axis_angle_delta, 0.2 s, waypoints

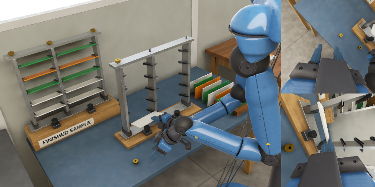R 541 -77 135, 87 -41 -26, 22 -14 97, 4. L 413 232 205, 59 3 -81, 12 -99 6, 42. Base. Camera 19 1063 1074, 39 -76 -52, -90 -42 -7

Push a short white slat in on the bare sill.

right position: 1.0 -0.8 -0.5; rotation: 0.02 -0.91 0.42 0.1; gripper: 0.1
left position: 0.0 -0.1 0.0; rotation: -0.80 0.13 -0.59 0.4
base: 0.0 0.0 0.0
